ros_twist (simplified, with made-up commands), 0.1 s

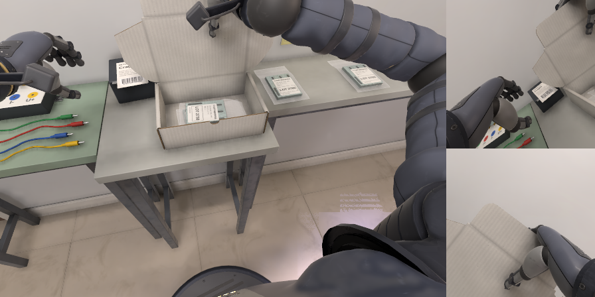R 611 -202 236, 72 4 -70, 69 4 72, 96, tips 15 -12 123, 21 106 124, 4 106 125, -13 107 122, -28 104 103. L 566 87 166, 44 -23 -87, -82 29 -50, 50, tips 15 -14 124, 21 -79 126, 4 -79 125, -13 -80 122, -28 -82 109. Base. Head -24 53. Camera 118 -30 423, 55 -24 -80, -40 -92 0

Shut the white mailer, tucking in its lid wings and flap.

right_twist: {linear: {x: -0.035, y: 0.017, z: 0.006}, angular: {x: 0.04, y: -0.57, z: 0.00}}
right_gripper: {position: 0.096}
right_thumb: {thumb_x: 0.000, thumb_y: 0.000, thumb_z: 0.000}
right_index: {index_x: 0.000, index_y: 0.000, index_z: 0.000}
right_middle: {middle_x: 0.000, middle_y: 0.000, middle_z: 0.000}
right_ring: {ring_x: 0.000, ring_y: 0.000, ring_z: 0.000}
right_little: {little_x: 0.000, little_y: 0.000, little_z: 0.000}
left_twist: {linear: {x: 0.000, y: 0.000, z: 0.000}, angular: {x: 0.00, y: 0.00, z: 0.00}}
left_gripper: {position: 0.050}
left_thumb: {thumb_x: 0.000, thumb_y: 0.000, thumb_z: 0.000}
left_index: {index_x: 0.000, index_y: 0.000, index_z: 0.000}
left_middle: {middle_x: 0.000, middle_y: 0.000, middle_z: 0.000}
left_ring: {ring_x: 0.000, ring_y: 0.000, ring_z: 0.000}
left_little: {little_x: 0.000, little_y: 0.000, little_z: 0.000}
cmd_vel: {linear: {x: 0.000, y: 0.000}, angular: {z: 0.00}}
head: {pan: 0.00, tilt: 0.00}
